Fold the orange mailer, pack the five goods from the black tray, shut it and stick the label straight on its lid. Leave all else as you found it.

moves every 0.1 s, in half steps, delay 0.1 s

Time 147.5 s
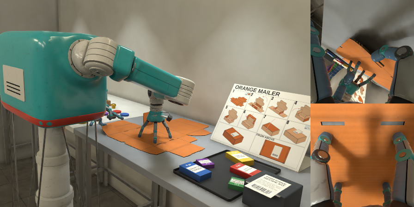C512 R504611569500600499400500498126t500427623i572500623m500572623r427500623e525543501 L445601587554567448451575546043t500527609i594500610m500471611r405500610e351545633

Rr502500501 L524466482487500485500t500499503
L528464478489500487500t500503504e512506499
Rt500504501 L532470475t500505505
Ri491500503 L535478471500500500500t500507505
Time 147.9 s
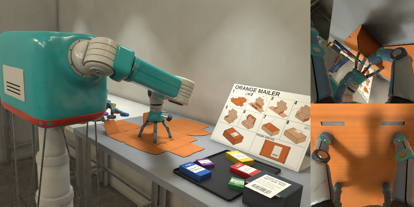C512 R504611569500600499400500498126t500427623i572500623m500572623r427500623e525543501 L449594583559557444459582540038t500522608i594500610m500471611r405500610e350546632

L539490465509500511500t500508504
L543498462518500520500t500505501
L548506458524500524500
L550512458526500524500
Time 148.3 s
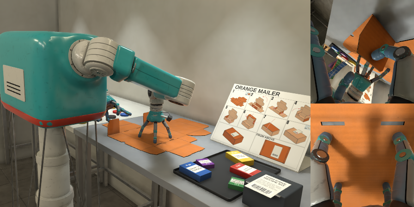C512 R504611569500600499400500498126t500427623i572500623m500573623r427500623e525543501 L458593575553568449451574547046t500530613i595500610m500471611r405500610e363545634

L550524458526500524500
L546530460522500522500
L528522474513500515500
hold
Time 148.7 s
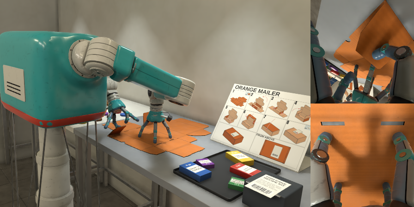C512 R504611569500600499400500498126t500427623i572500623m500573623r427500623e525543501 L467598566540583461440556558047t500531613i595500610m500471611r405500610e386546629

Rm500495502 L500500500
hold
Rt500504502r503500501
L504506496502500502500
L515528487509500509500t500499501
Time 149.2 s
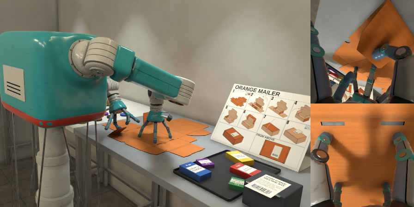C512 R504611569500600499400500498126t500427623i572500623m500573623r427500623e525543501 L467599566539584462439554558047t500531613i595500610m500471611r405500610e389546628

L524546480517500515500
Ri492500503 L519548484515500515500t500499500
Rm500495503 L509528493509500509500
L495484506500500500500t500501501
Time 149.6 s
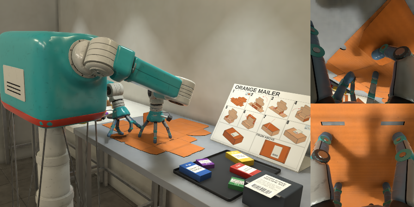C512 R504611569500600499400500498126t500427623i572500623m500573623r427500623e525543501 L471607563531590470435543562045t500529612i595500610m500471611r405500610e398548622

L482450519491500493500e467474531
Rt500504501m500495502 L464430539487498487500
L445436553487500487500
L430454566485500487500t500500499
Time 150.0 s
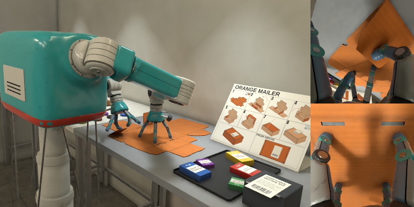C512 R504611569500600500400500498126t500427623i573500623m500573624r427500623e525543501 L467598567535588467436548561045t500530613i595500610m500471611r405500610e392543628

Rm500495501 L425472576487500489500
L431490576
L445500576500500500500t500500499
L459508577505500506500
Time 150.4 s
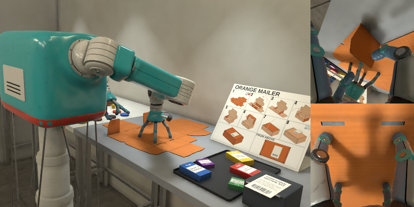C512 R504611569500600499400500498126t500427623i573500623m500573623r427500623e525543501 L452592582541582461440557557045t500530612i595500610m500471611r405500610e367537636

L471516580509500511500
L483522581513502515500
L493526582517502517500
L503532583520500520500
